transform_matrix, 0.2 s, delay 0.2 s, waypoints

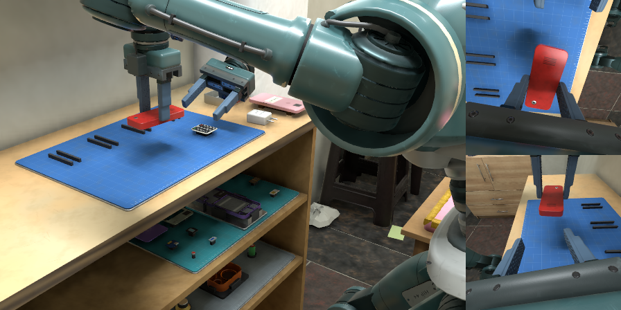R 491 -25 91, 1 92 -39, 98 7 18, 67. L 514 92 114, 0 1 -100, -99 14 0, 46. Base. Camera -154 793 458, 52 -75 -41, -82 -57 1
right matrix: -0.195 0.981 0.009 0.491 0.389 0.069 0.919 -0.025 0.901 0.182 -0.395 0.091; gripper: 0.067
left matrix: -0.140 -0.990 0.004 0.514 -0.990 0.140 0.005 0.092 -0.006 -0.003 -1.000 0.114; gripper: 0.046
base: 0.000 0.000 0.000

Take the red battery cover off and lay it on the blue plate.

right matrix: -0.009 1.000 0.010 0.500 0.011 -0.010 1.000 0.028 1.000 0.009 -0.011 0.094
left matrix: -0.011 -1.000 0.003 0.503 -1.000 0.011 0.005 0.108 -0.005 -0.003 -1.000 0.121; gripper: 0.036
base: -0.001 0.000 0.000
